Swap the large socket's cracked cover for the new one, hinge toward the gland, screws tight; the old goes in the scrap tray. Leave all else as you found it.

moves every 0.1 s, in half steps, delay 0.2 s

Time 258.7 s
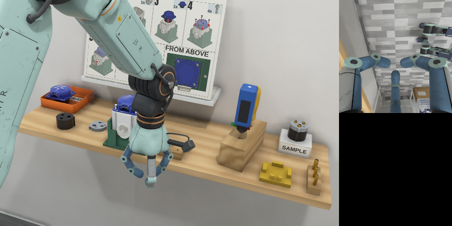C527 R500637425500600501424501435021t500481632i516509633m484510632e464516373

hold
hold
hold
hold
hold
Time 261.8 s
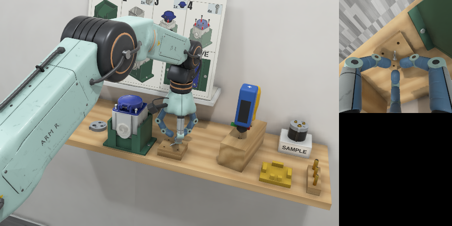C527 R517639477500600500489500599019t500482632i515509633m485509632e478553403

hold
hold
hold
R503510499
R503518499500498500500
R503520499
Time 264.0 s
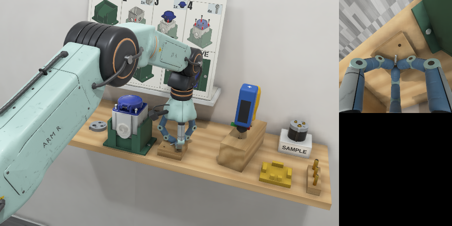C527 R518643477500600500488500599007t500488633i510507633m491505632e478556404

hold
hold
hold
hold
R500498500
R500494500
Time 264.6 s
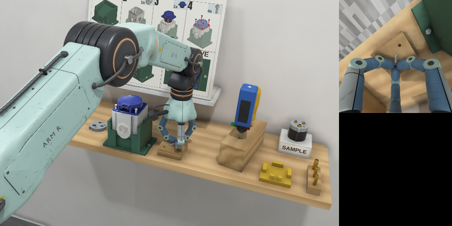C527 R518644477500600500488500599005t500488632i509506633m492504631e478556404

R500490500
R500486500
R502484501
R502484501
R500486500
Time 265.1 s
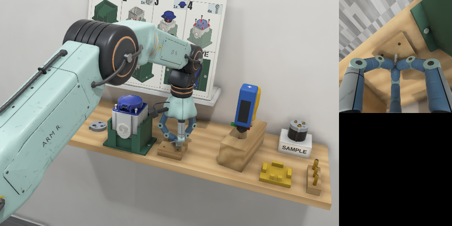C527 R518641477500600500488500599005t500488633i509506633m492504631e478555403

R500488500i499496499
R500492500
hold
hold
hold
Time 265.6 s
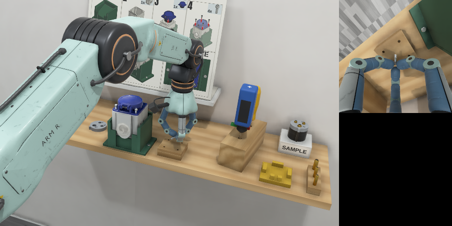C527 R518638477500600500488500599005t500488633i509506633m492504631e478554403

R499500502502498497500
R501500503504498493500
R502498501506498490500
R503498502510498487500
R505498503513498485500
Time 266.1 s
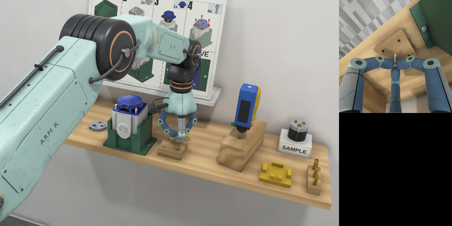C527 R518638478503600502487498599005t500488633i509505633m493504631e477553403

R506498506514496483500
R506498506515496481500
R507500504514496480500
R509500505514498480500
R510500506515498481500
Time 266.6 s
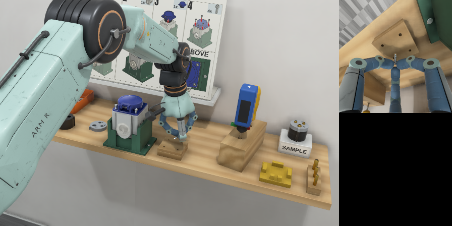C527 R520637479518597515483488598005t500488633i509505633m493504631e473544399

R509500505515496481500
R508498507514496483500
hold
R502500501504500498500
hold
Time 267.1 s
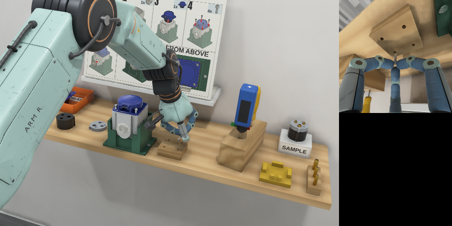C527 R523637481533590528477479595005t500488633i509505633m493504631e470538396

hold
R497502498495502504500
R495506497490502510500
R493508496487502515500
R491510495484504521500
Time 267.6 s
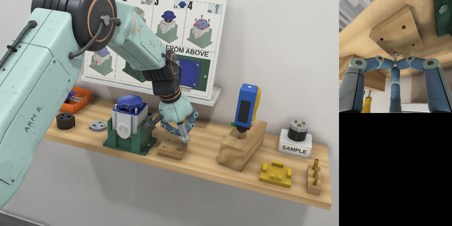C527 R522638481531591526479480596005t500488633i510505633m493504631e470538396

R490510494483504522500
R491510495483504522500
R491510495483504522500
R492510493483504522500
R491510495485504519500
